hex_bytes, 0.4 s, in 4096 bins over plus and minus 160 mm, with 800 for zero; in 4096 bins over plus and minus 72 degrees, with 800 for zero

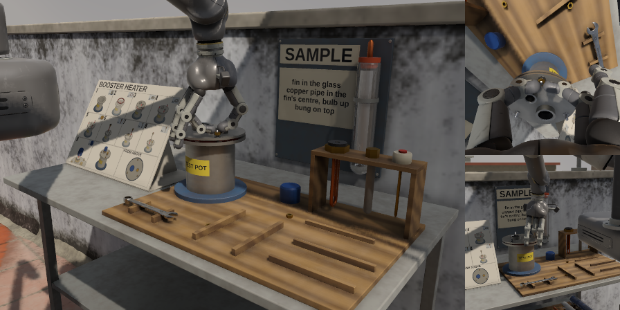R -38 200 963, 6 99 9, -96 8 -28, 5, tips 0 -17 159, 30 96 176, 0 12 160, -30 96 176. Base. Camera 385, 0 26 97, 100 0 0

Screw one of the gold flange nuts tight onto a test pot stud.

7F97FC8007FB80082DFFF800800800800800800800800800800800800800800800
